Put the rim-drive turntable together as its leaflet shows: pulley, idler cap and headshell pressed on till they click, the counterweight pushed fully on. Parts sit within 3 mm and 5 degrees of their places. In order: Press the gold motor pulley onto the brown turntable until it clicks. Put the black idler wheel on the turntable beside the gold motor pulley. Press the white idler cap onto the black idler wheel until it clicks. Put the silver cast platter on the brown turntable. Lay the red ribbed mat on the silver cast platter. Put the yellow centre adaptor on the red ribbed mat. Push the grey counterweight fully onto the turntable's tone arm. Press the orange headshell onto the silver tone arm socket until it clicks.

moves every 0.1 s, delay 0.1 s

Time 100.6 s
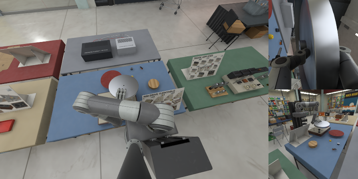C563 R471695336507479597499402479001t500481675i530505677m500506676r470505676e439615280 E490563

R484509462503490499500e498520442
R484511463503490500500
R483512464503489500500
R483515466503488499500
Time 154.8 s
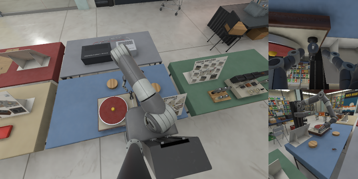C563 R490717361517570431597499524046t500465675i530624658m500534678r470623658e485591348 E490563

hold
hold
R500499501500504499500t500496500m500504500
R501498503501509498500
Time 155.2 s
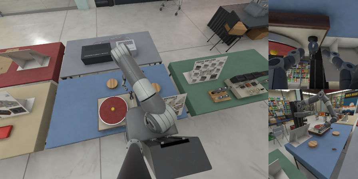C563 R490717362516570431598499521047t500464675i530625657m500534678r470625657e485592348 E490563

R503497507502513496500
R504497509502516495500
R505498512502517495500
R507499513502517495500
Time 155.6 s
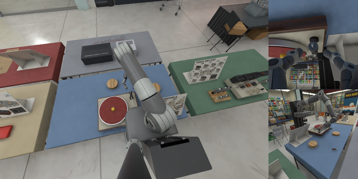C563 R491716366505572430600491498053t500461675i530625657m500537678r470625657e489591350 E490563

R508499515502517494500
R510500517502518494500
R511501519503517495500
R512502520503517495500
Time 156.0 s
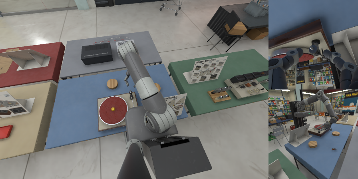C563 R495716373493574433594483472053t500461675i530625657m500537678r470625657e495591354 E490563

R512503521502517495500
R514504522502518495500
R515503523503518494500
R516503524503517494500
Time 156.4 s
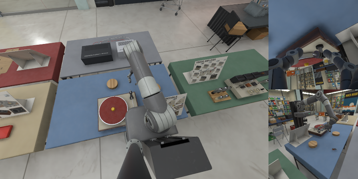C563 R500717383482577439581477447053t500461675i530625657m500537678r470625657e502593357 E490563

R516505525503517495500
R516506526503517495500
R517506527503517495500
R517505526503517494500
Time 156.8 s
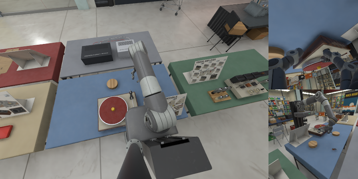C563 R507720395474581448563473427053t500461675i530625657m500537678r470625657e510597360 E490563

R517506526503517494500
R517506527503517495500
R517507527503518495500
R518507526503518494500
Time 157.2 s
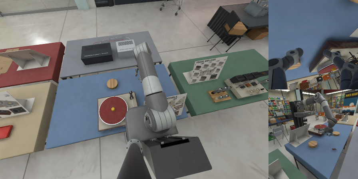C563 R515723407469585458538471412053t500461675i530625657m500538678r470625657e516601362 E490563

R517507526503517494500
R515507526503517495500
R516508525503517495500
R516507525503517494500
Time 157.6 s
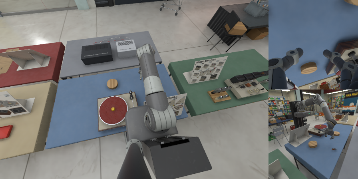C563 R522726419467589470511472405054t500461675i530625657m500538678r470625657e521605364 E490563

R514507524503517494500
R513508523503518494500
R513507522503518494500
R512507521503517494500
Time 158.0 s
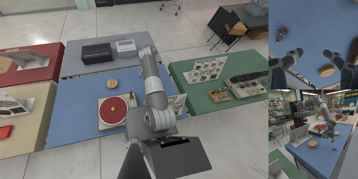C563 R528729430468593482483476405054t500461675i530625657m500538678r470625657e524609365 E490563

R510507519503517494500
R509507518503517494500
R508507515503517494500
R507507513503517494500
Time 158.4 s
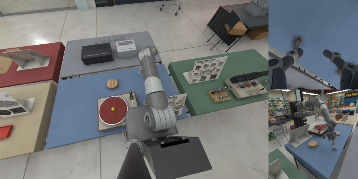C563 R532733438474596493456481412054t500461675i530625657m500538678r470625657e523612365 E490563

R505507512504517494500
R503507510503517494500
R502506508503516495500
R501505506503514495500
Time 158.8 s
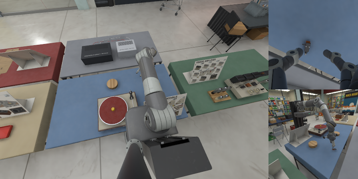C563 R534736442481598503434489426054t500461675i530625657m500538678r470625657e518613364 E490563

R500503503502511496500
R499502502501507497500
R499501501501504498500
hold
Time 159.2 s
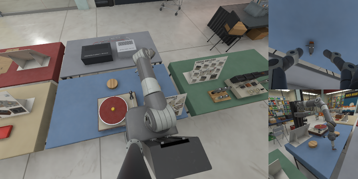C563 R534737444486599507425494434054t500461675i530625657m500538678r470625657e514612363 E490563

R500500500500500500500
hold
hold
R497512504t500503500m500496500
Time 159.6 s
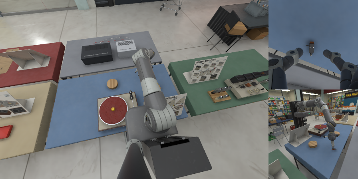C563 R534737444486599507425494434054t500461675i530625657m500538678r470625657e514613363 E490563

R493524509t500504500
R492529510m500496500
R493526510500500500500t500504500m500496500
R494519507t500504500m500496500
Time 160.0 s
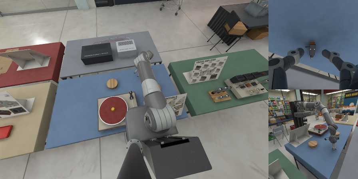C563 R531748448486599506425494434045t500464675i530625657m500533678r470625657e518626364 E490563

R496512505m500496500
R497506503t500504500m500496500
Rt500504501m500496501
Rm500496501
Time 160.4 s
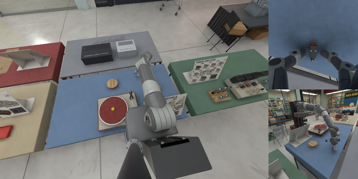C563 R530751449487599507425494434037t500468675i530625657m500528678r470625657e519630364 E490563

Rt500504500m500495500
Rt500505500m500494500
R499502499t500505500m500494500
Rt500505500m500495500
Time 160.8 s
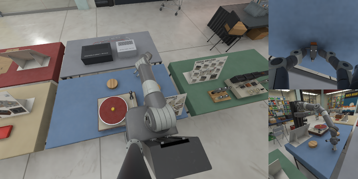C563 R530751449487599507425494434027t500472676i530625657m500522678r470625657e519630364 E490563

Rt500505500m500494500
Rt500505500m500494500
Rt500505500m500494500
Rt500505500m500494500
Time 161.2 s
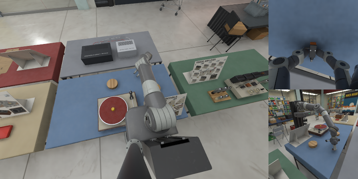C563 R530751449487599507425494434017t500476676i530625657m500516679r470625657e519630364 E490563

R500500498t500501500m500498499
R503491495t500508497i500497503m500487494r500497503
R506481492t500516493i500493506m500474487r500493506
R508474490t500523490i500493506m500467482r500493506
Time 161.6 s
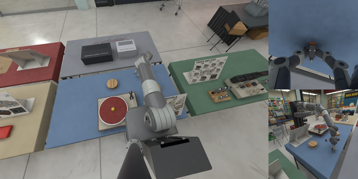C563 R531747447486599507425494434012t500478676i530622659m500514678r470622659e517624364 E490563

R508475490i500492506r500492506
R505485494i500492506m500468483r500492506
R501495498i500492506r500492506
Rt500519492i500492505m500471485r500492505
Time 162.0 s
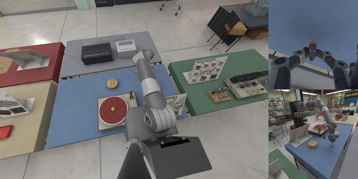C563 R534740445486599507425494434011t500479675i530613667m500513677r470613667e515616364 E490563

Rt500513495i500492505m500479490r500492505
R500498499t500509497i500492505m500485494r500492505
R497489494i500492505r500492505e496484499
R493478487i500493504r500492504
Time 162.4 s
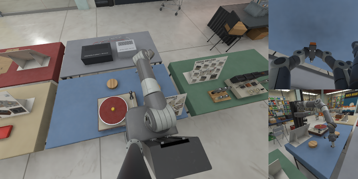C563 R533739443486599506425494434012t500478675i530603673m500513678r470603673e514614363 E490563

R489466479t500511496i500496502m500483493r500496502
R485460472t500510497m500485494r500497501
R484456470499502500500t500511496i500498500m500483493r500497501
R484457469499504499500t500513495m500480491
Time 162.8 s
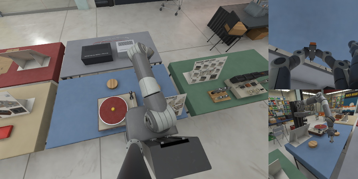C563 R527723433486599508424494435012t500478676i530598675m500513678r470597675e504593358 E490563

R483458468500506499500t500516494i500498501m500477489r500498501
R481459467500507499500t500518493i500497501m500474487
R481460466499508498500t500520492m500471485
R481461465499508498500t500521490m500467482r500499500
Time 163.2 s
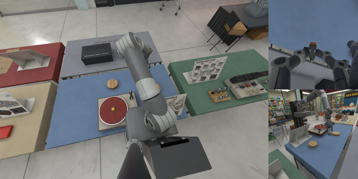C563 R520705418489599510417496444011t500479675i530595676m500513678r470595676e493573344 E490563

R481461465499508498500
R481461465500508498500t500521491
R481461465500508499500
R481462466500508499500
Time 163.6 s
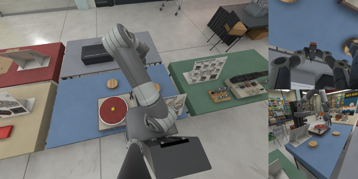C563 R511688403492599513411499454011t500480675i530594676m500513678r470594676e485556325 E490563

R483464469499507498500
R485468473499505498500
R489475479499504499500
R493482486499503500500
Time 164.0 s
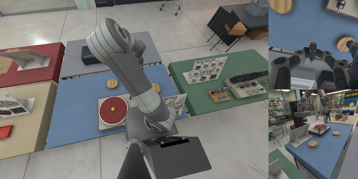C563 R505674391495599513408500462011t500480675i530594676m500513678r470594676e483545308 E490563

R496490493
Rt500518492m500470484
Rt500516494m500473487r500499500
Rt500510496i500498501m500481492r500497501
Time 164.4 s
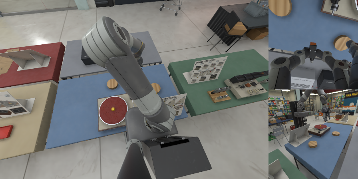C563 R504671389495599513407500463011t500479675i530594676m500514678r470594676e483543305 E490563

Rt500508497m500485494r500498501
Ri500499501r500500501
Ri500501500r500501500 B497500500
B490500500
B479500500
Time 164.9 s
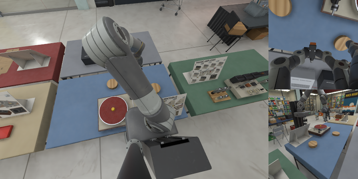C563 R504672388495599512407500463012t500478675i530594677m500513678r470593677e483543303 E490563

B468500500
B458500500
B450500500
B444500499
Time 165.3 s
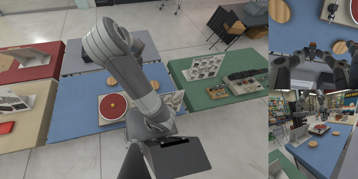C563 R504671389495599512407500463012t500478675i530594677m500513678r470593677e484543302 E490563

B439500499
B435500499
B434500500
B435500500
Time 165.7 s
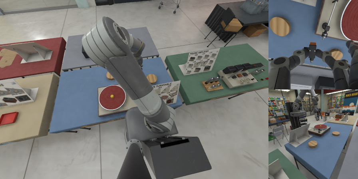C563 R504671389495599512407500463012t500478675i530594677m500513678r470593677e484543301 E490563

B438500500
B444500500
B450500500
B458500499
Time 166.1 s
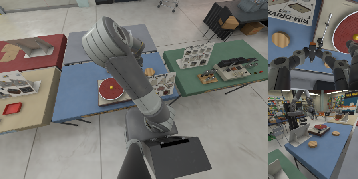C563 R504671389495599513407500463012t500478675i530594677m500513678r470593677e483543303 E490563

B468500499
B479500500
B490500500
hold
